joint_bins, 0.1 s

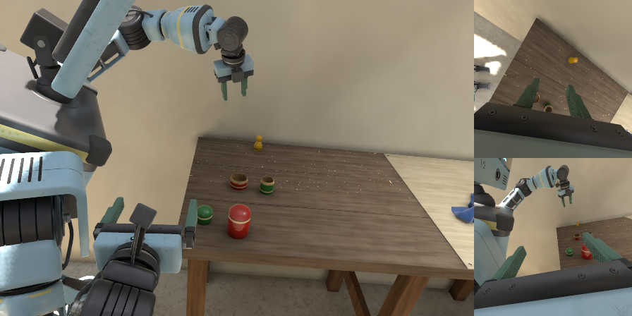R joints 26 36 64 143 -45 84 -20, 266 -296 286, 41 91 -7, 91 -41 6, 110. L joints 156 20 -113 72 103 -93 -50, 624 195 276, 23 26 -94, 97 -11 21, 52. Torso joints 354. Base. Camera 179 -729 647, 40 76 -51, 91 -41 10

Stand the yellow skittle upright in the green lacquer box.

128 128 128 128 128 128 128 255 124 130 128 128 123 133 113 120 128 128 128 128
